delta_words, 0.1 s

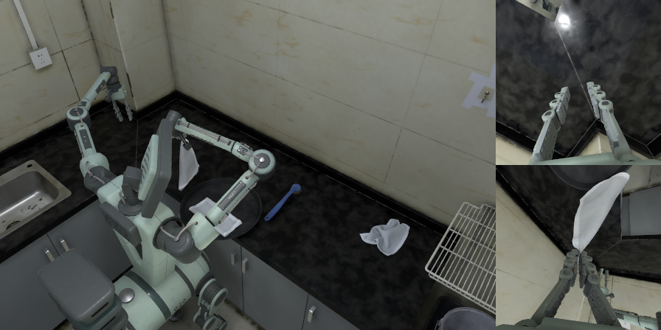R -277 967 1226, -5 76 65, -94 18 -28, 3. L -630 1140 1603, 11 99 -9, -99 11 0, 37. Camera 2027, -1 68 74, 100 1 0

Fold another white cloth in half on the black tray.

R left 52 down 8 away 40 tipnear 2 tipleft 7 open 2 L right 0 tipaway 0
